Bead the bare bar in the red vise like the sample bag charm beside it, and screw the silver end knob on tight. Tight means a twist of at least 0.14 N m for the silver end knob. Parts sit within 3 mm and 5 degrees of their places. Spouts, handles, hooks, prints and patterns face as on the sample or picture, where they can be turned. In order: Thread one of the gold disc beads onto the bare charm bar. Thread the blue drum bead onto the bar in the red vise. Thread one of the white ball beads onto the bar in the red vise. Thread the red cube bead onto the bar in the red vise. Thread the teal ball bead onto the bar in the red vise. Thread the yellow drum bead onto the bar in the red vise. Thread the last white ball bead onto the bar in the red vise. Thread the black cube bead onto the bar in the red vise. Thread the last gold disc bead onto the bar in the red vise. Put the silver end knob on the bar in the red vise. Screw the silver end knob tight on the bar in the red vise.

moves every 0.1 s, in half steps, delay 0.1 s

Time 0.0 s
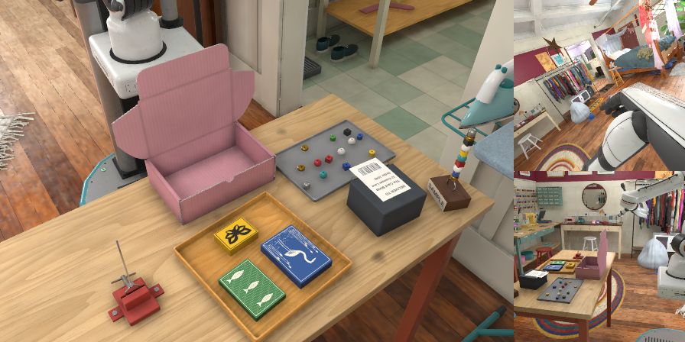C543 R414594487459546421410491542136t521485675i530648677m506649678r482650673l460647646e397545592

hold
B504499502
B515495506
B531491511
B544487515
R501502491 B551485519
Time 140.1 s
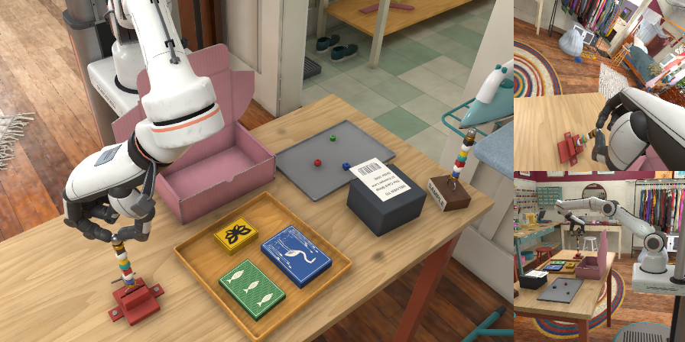C543 R443647374500600500403500523000t521551655i528580657m509563608r486558596l469556586e446584470

Rt503498500i499502500
Rt503495499i499505499
Rt502494499
Rt497496500i503503500
R499498503t490500500i508500500
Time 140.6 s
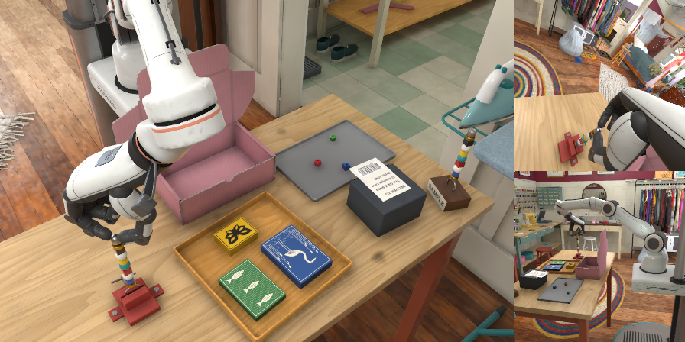C543 R443647374500600500403499523005t525547654i525584656m509563608r486558596l469556586e446584470

Rt487504500i512496500
Rt488506500i511494500
Rt495507500i505493500
Rt503509499i498491498
Rt508511497i493489496
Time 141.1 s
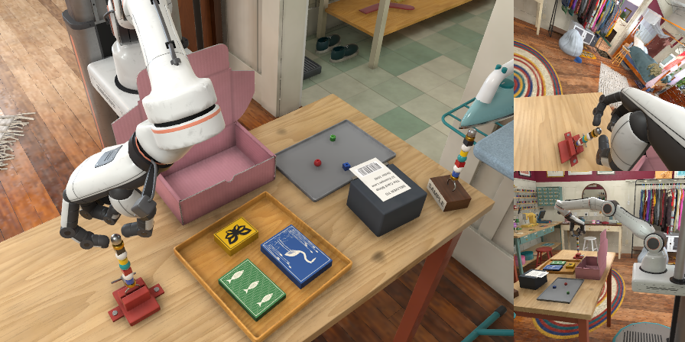C543 R443647374500600500403500523000t510551654i539579657m509563608r486558596l469556586e446584470

Rt509508498
Rt508506498
Rt509506497i495493495
Rt509506496
Rt509507495i494493494
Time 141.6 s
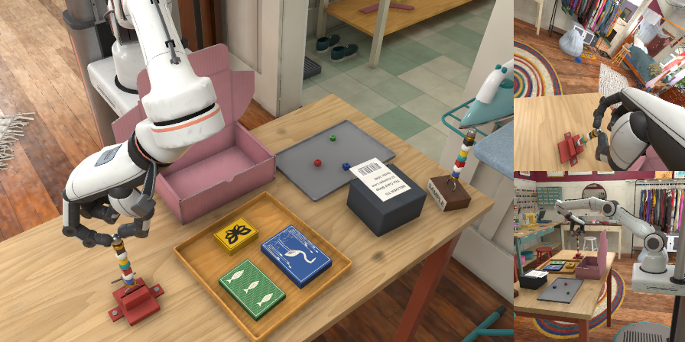C543 R443647374500600500403500523000t514554655i536576657m509563608r486558596l469556586e446584470

Rt510508495
Rt510508495i495492494
Rt510509495i497491495
Ri498491495
Rt503499500i498501500
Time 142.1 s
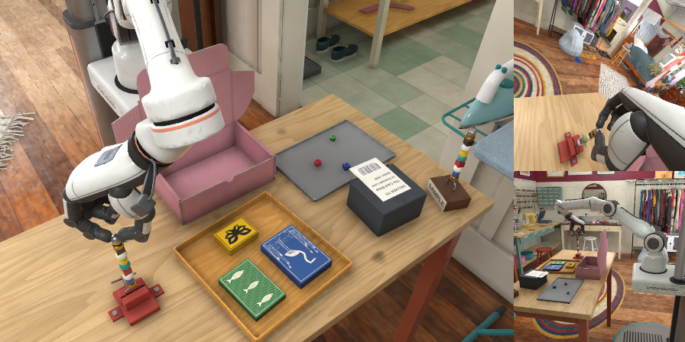C543 R443647374500600500403500523000t522550655i528580657m509563608r486558596l469556586e446584470

Rt502496500i498503500
Rt502494500i499505500
Rt499495500i501504500
Rt493499500i506501500
Rt488503500i511497500
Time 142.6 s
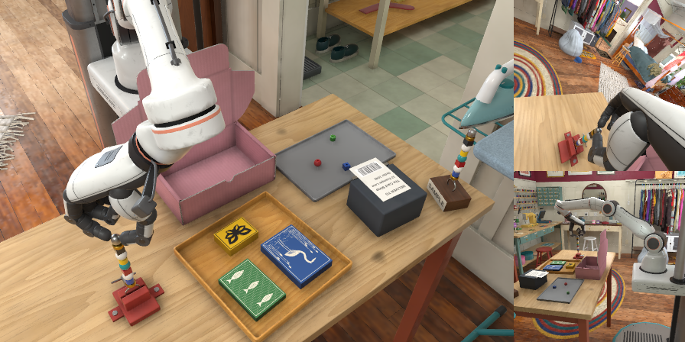C543 R443647374500600500403499523007t525545654i526584657m509563608r486558596l469556586e446585470

Rt486506499i512494499
Rt491507499i507494499
Rt499509499i500492498
Rt507511498i495490497
Rt509511497i493489496
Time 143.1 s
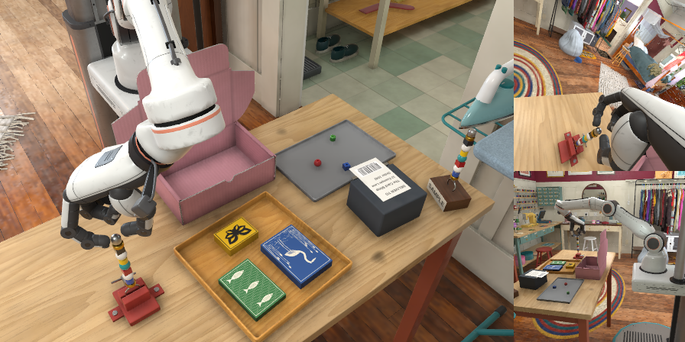C543 R443647374500600500403499523000t510553654i538578656m509563608r486558596l469556586e446584470

Rt509505498i495492496
Ri495493495
Rt510506497i495493495
Rt510506496
Rt510507495i495492494
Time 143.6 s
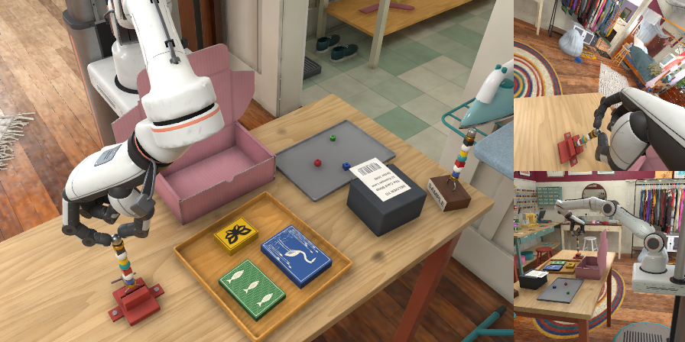C543 R443647374500600500403500523000t515553655i535578658m509563608r486558596l469556586e446584470

Rt509508495i495492494
Rt509509495
Rt509509495
hold
Rt504497500i498502500
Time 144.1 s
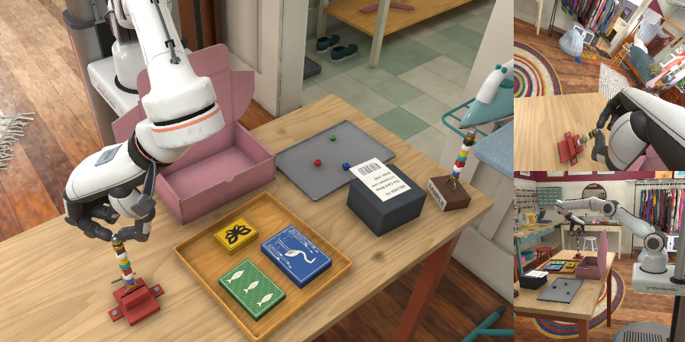C543 R443647375500600500403500523000t521551655i527580657m509563608r486558596l469556586e446584470

Rt502494500i498505500
hold
Rt495496500i504503500
Rt490501500i510499500
Rt486505500i512495500
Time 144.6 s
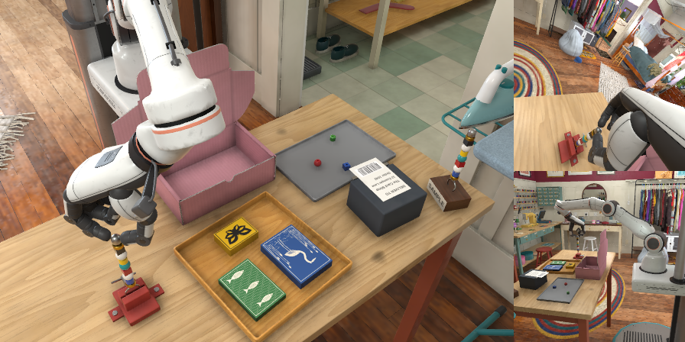C543 R443647374500600500403499523007t524545654i526585657m509563608r486558596l469556586e446585470

Rt489507500i509493500
Rt497508499i503493499
Rt505510498i497491497
Rt509511497i494489495
Rt508506498i494492496
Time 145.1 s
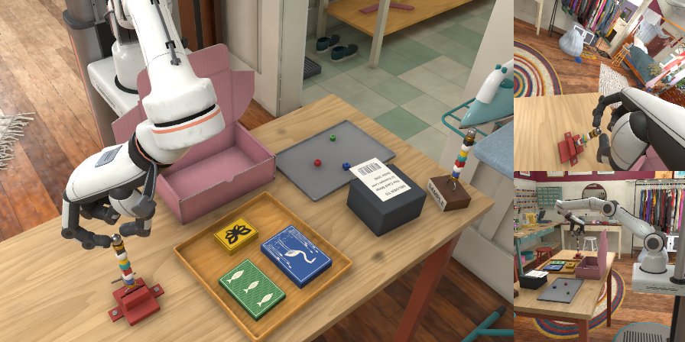C543 R443647374500600500403499523000t512555653i538576656m509563608r486558596l469556586e446584470

Rt508506498
Rt509506497
Rt510506497i495493495
Rt511507495i495493494
Rt511508495i495492494
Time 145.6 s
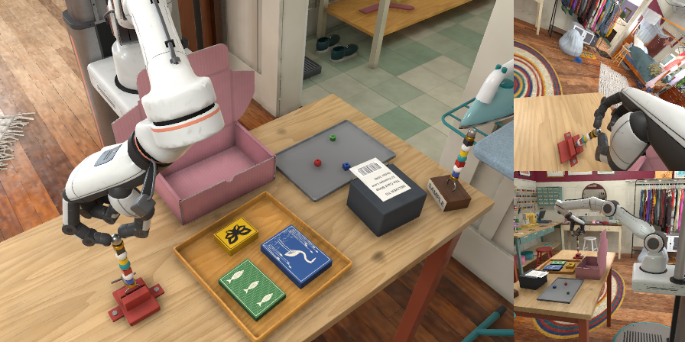C543 R443647374500600500403500523000t515553655i534578658m509563608r486558596l469556586e446584470

Rt510509495i496491494
Ri497491495
Rt508509495
Rt504498499i498501499
Rt503495499i499504499
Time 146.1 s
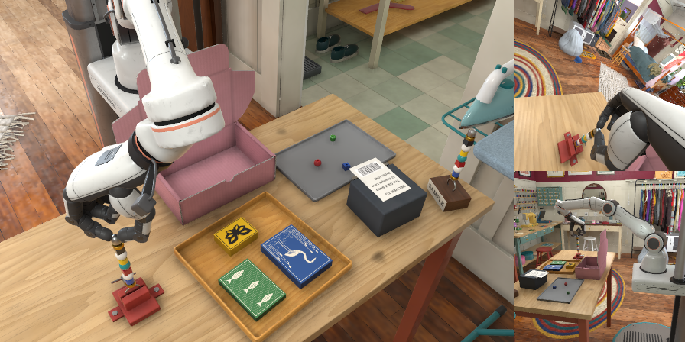C543 R443647375500600500403500523000t523551655i527580657m509563608r486558596l469556586e446584470

Rt502494500i499505500
Rt497496500i502504500
Rt491499500i507501500
Rt487504500i512496500
Rt487506500i511494500
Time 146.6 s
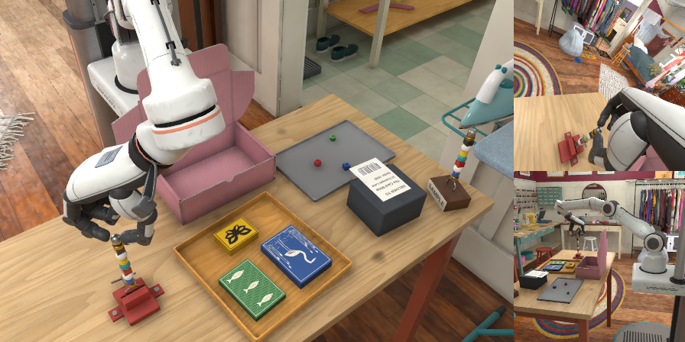C543 R443647374500600500403499523007t522545654i528585656m509563608r486558596l469556586e446584470

Rt494507500i506493500
Rt501509499i498492498
Rt507511497i494490496
Rt508510497i493490496
Rt508506498i495493496
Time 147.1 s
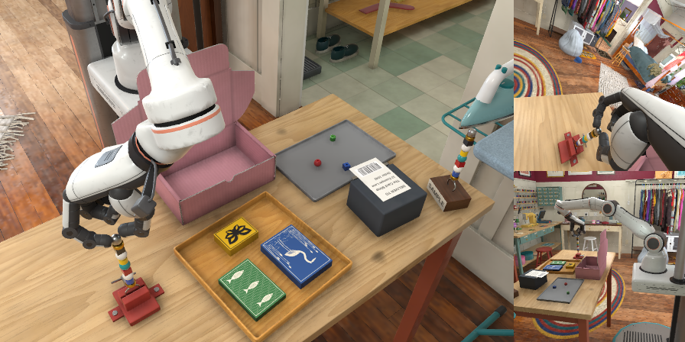C543 R443647374500600500403499523000t512555654i537576656m509563608r486558596l469556586e446584470

Rt509506498
Rt510506496i496493495
Rt510507496i495492495
Rt510507495i495492494
Rt510508495i495492495
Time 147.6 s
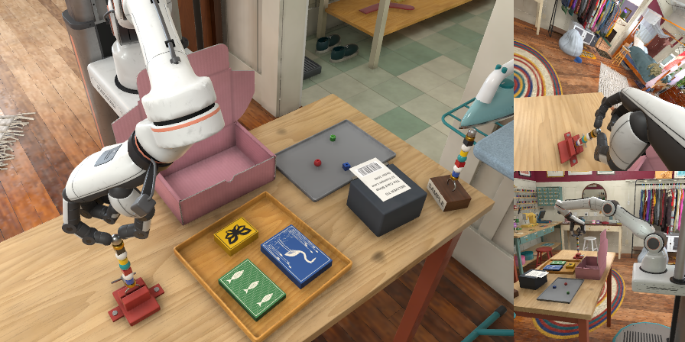C543 R443647374500600500403500523000t517552655i533578657m509563608r486558596l469556586e446584470

Rt510509495
Rt508510495i498491495
Rt507510495
Rt502497499i499503499
Rt502494499i500505499
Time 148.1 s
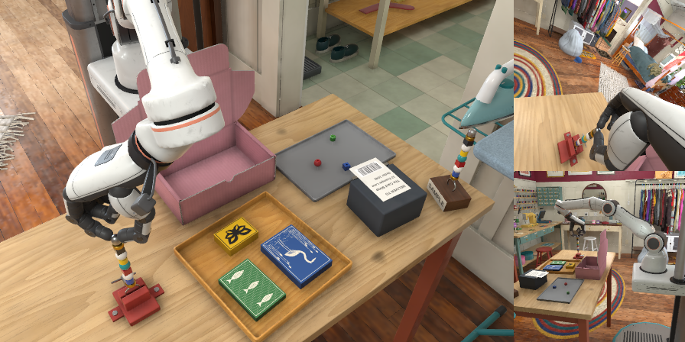C543 R443647375500600500403500523000t524550655i526580657m509562608r486558596l469556586e446584470

Rt499494500i500505500
R499500503t494497500i505503500
Rt488502500i510498500
Rt486506500i512495500
Rt490507500i508493500
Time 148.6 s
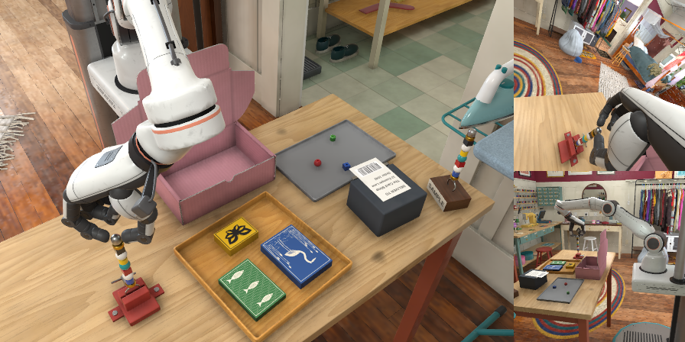C543 R443647374500600500403500523007t519546654i531585656m509562608r486558596l469556586e446584470

Rt498508499i501493499
Rt506510498i496490497
Rt509511497i493489496
Rt509506499i495492497
Rt509506498i495493496
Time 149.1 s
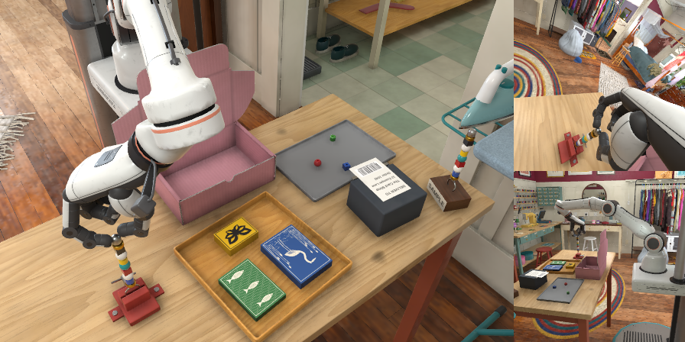C543 R443647374500600500403499523000t512555654i537576656m509562608r486558596l469556586e446584470

Rt509506497
Rt510506496i495493494
Rt510507495i494492494
Rt510507495i494492494
Rt510508495i496492495
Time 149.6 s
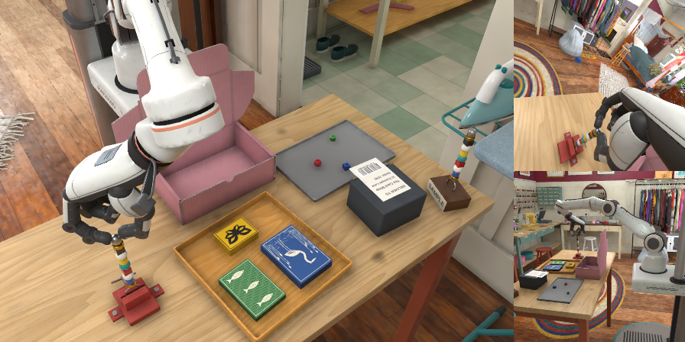C543 R443647375500600500403500523000t517552655i532579657m509562608r486558596l469556586e446584470

hold
Rt508510495
Rt504498500i499502500
Rt503495500i499505500
Rt502494500i499505500
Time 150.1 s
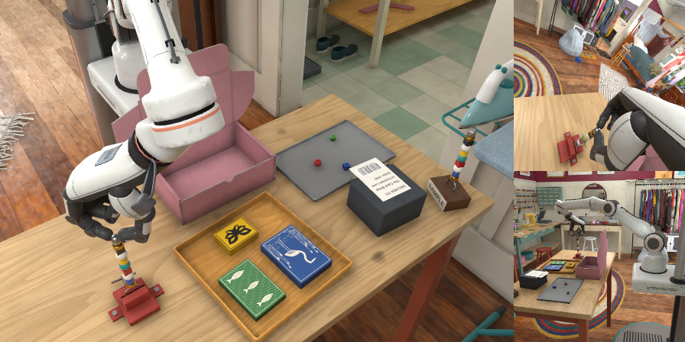C543 R443647375500600500403500523000t524550654i526580657m509562608r486558596l469556586e446584470

Rt496496500i502503500
R499498503t490500500i508500500
Rt486505500i512496500
Rt488507500i511494500
Rt495508499i505493499
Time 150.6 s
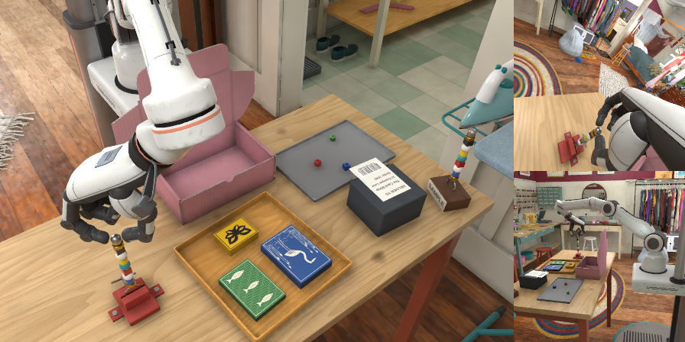C543 R443647374500600500403499523005t516547654i534584657m509562608r486558596l469556586e446584470

Rt503509498i497491497
Rt508511497i493489495
Rt509507498
hold
Rt509505497i495493495
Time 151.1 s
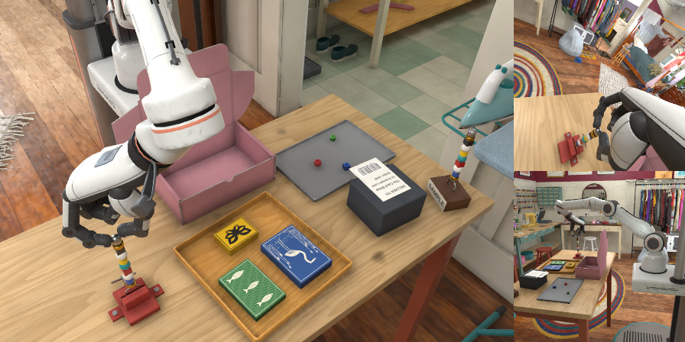C543 R443647374500600500403500523000t513555654i536576657m509562608r486558596l469556586e446584470

Rt510506497
Rt510506496i494493495
Rt511507496
Rt510508495i495491494
Rt509509495
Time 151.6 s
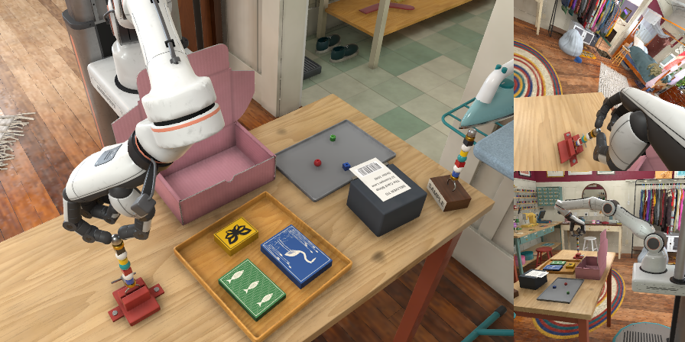C543 R443647375500600500403500523000t518552655i531579657m509562608r486558596l469556586e446584470

Rt509509495i498491495
Rt504499499i498501500
Rt504496499i499504500
Rt502494500i499505500
Rt499495500i501504499
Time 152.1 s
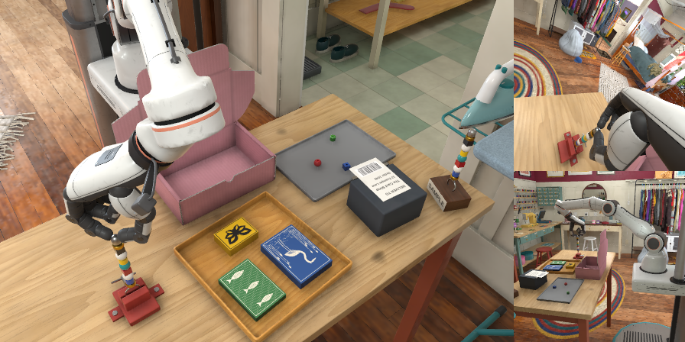C543 R443647374500600500403500523001t525550654i526581657m509563608r486558596l469556586e446584470

Rt492498500i506501500
Rt487503500i511497500
Rt486506500i512494500
Rt492507500i507494500
Rt500508499i500492498
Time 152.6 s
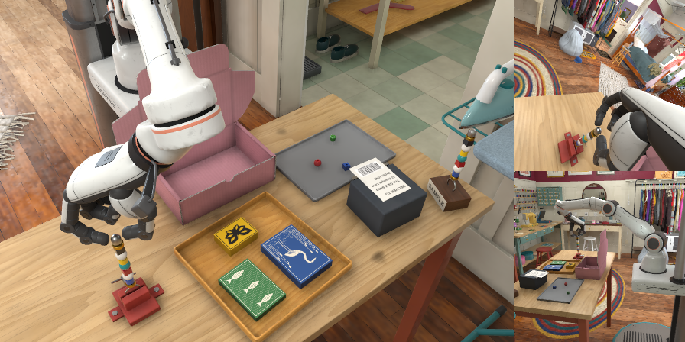C543 R443647374500600500403500523003t513548654i536582657m509562608r486558596l469556586e446584470

Rt507510498i495490497
Rt509511497i494489495
Rt508506498i495493496
Rt509506498
Rt509506497i494493495
